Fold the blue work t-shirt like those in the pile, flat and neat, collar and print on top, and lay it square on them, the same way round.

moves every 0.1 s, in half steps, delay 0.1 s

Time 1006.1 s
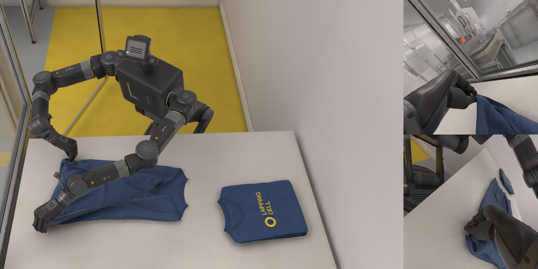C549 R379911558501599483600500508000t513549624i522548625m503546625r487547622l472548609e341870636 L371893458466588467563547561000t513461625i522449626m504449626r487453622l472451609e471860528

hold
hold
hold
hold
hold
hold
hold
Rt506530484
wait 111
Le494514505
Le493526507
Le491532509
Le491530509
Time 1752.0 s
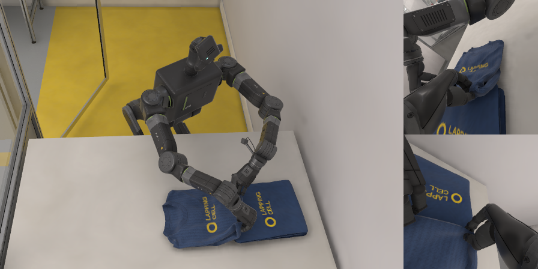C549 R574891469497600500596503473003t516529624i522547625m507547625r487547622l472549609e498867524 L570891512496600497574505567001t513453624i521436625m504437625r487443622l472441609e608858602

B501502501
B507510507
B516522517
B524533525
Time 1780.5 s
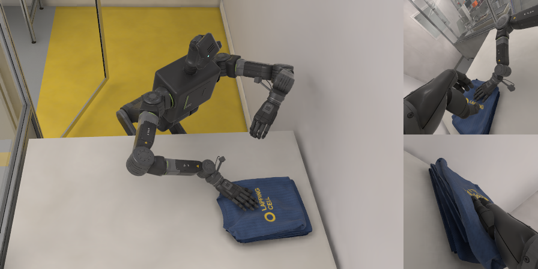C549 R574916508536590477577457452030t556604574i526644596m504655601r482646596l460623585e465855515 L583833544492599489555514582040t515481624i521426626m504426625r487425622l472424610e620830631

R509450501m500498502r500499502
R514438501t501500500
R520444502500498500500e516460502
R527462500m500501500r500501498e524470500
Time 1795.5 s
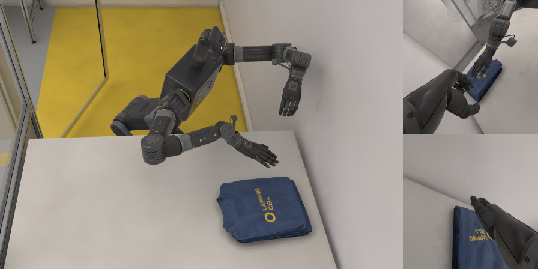C549 R586875537523597494594477475030t556604574i527643597m504654602r482645598l460623585e479835516 L615833577496599487528513595040t515481624i521426626m504426625r487425622l472424610e624830671

Rt505497502i499498503m500499501
Rt521476515i497490511m500491508r500497503l500500501
Rt519447534i496476521m500475518r502487512l502498503
Rt492421544i495468522m500467518r503480516l506492509
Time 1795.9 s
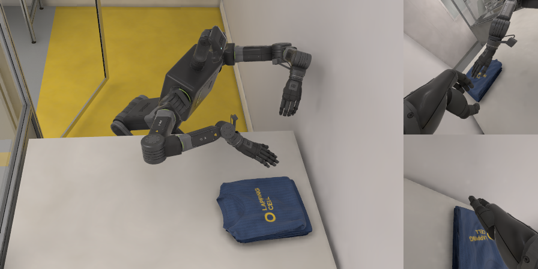C549 R586875538523597494594477475033t564598578i526640601m504651605r483644598l460623585e479835516 L615833578496599487528514595040t515481624i521426626m504426625r487425622l472424610e624830671

Rt447411535m500468513r504475517l509486514
Rt447437516i498485507r503476512l509485513
Rt464467501m500488502r502483507
Rt488486497
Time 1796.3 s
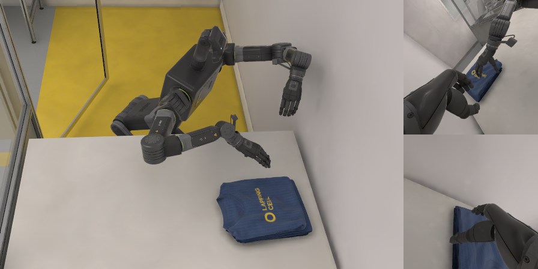C549 R586875538523597494594477475094t532501626i521608623m504612625r487616619l469610598e479835516 L615833578496599487528514595040t515481624i521426626m504426625r487425622l472424610e624830671

Rt492494498
Rt494497499l501499501
hold
R502498501t498509501i500492501m500495500r500495500l500497502
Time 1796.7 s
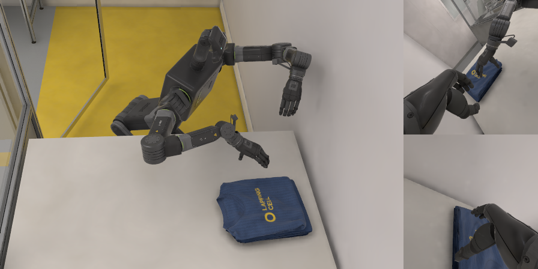C549 R586875538523597494594477475096t517488623i521606624m504607625r487607622l472605602e479835516 L615833578496599487528514595040t515481624i521426626m504426625r487425622l472424610e624830671

R507498497t500512501i500486501m500490500r500489500l500493504
R515498493500498503500t500512501i500486501m500488500r500488500l500491504
R524496488t500511500i500488500m500488500r500488500l501491504
R532496483501498506500t500513500i500488500m500488500r500488500l501492503
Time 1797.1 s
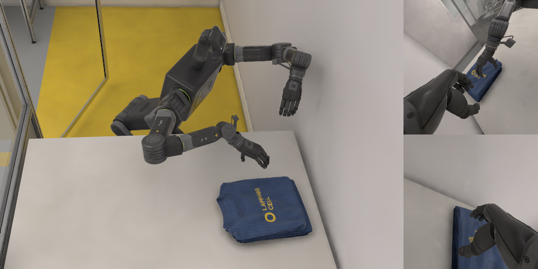C549 R588875537522597495594477476080t515499624i521592625m504597625r488597622l472597606e480835516 L615833578496599487528514595040t515481624i521426626m504426625r487425622l472424610e624830671

R540498479501498506500t500512500i500489500m500488500r500488500l500491502
R546500474500496507500t500512500i500488500m500488500r500488500l500487501
R552502469501496508500t500511500i500495500m500488500r500488500l500487500
R556502467501496508500t500508500i500494500m500490500r500494500l500490500e558480505
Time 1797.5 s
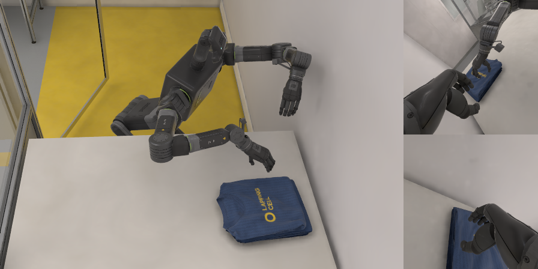C549 R595875532518598496596482477051t515514624i521577626m504582625r488582622l472584609e488832516 L615833578496599487528514595040t515481624i521426626m504426625r487425622l472424610e624830671

R556502467501496508500t500502500m500495500r500495500l500495500e561480507
R555504468501496508500t500502500m499497500r500497500e559484508
R553504467501496508500t500504499i500497499r500497500
R553506467501496508500t500501500i500499500m500499500r500499500
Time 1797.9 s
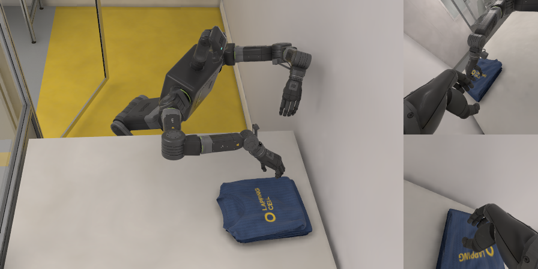C549 R606876525511599498597488480036t515521624i521572626m504572625r488573622l472574609e499828517 L615833578496599487528514595040t515481624i521426626m504426625r487425622l472424610e624830671

R553506467501496508500
R552508469501496508500t500499500i500501500
R552512469501498508500
R551516470500498510500
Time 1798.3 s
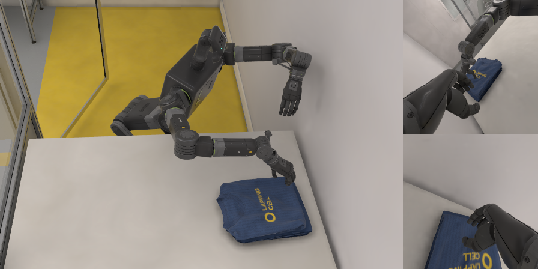C549 R617878518505600500598495483034t515522624i521571625m504571625r488572622l472574609e512829519 L615833577496599487528514595040t515481624i521426626m504426625r487425622l472424610e624830672

R548522471500498510500
R543524474500498510500
R536526477501498508500e561520522
R534524480500498507500
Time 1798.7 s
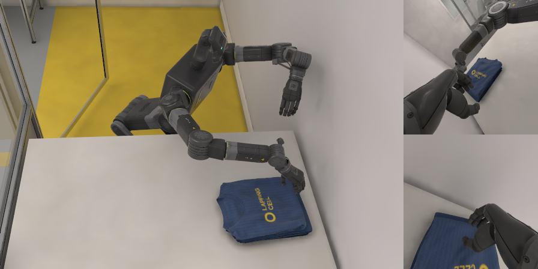C549 R626883512497600501599503484034t515522624i521571625m504571625r488572622l472574609e526833522 L615833578496599487528514595040t515481624i521426626m504426625r487425622l472424610e624830672

R530522482500498507500
R525518486
R519516487499500504500
R515514489499500504500
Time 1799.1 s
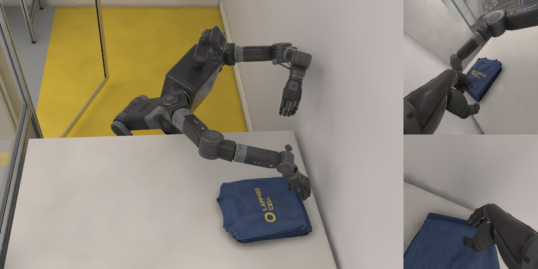C549 R633888508492600501599508486034t515522624i521571625m504571625r488572622l472574609e536837526 L615833578496599487528514595040t515481624i521426626m504426625r487425622l472424610e624830672

R512510494
R507506497
R503500500500500500500
hold
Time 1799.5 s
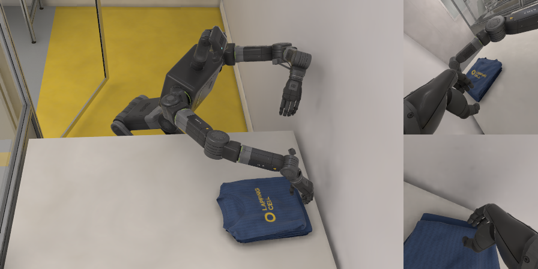C549 R635891506490599501598510486034t515522624i521571625m504571625r488572622l472574609e541840529 L615833578496599487528514595040t515481624i521426626m504426625r487425622l472424610e624830672

hold
hold
R498498503
R498500503
R498504503500498500500
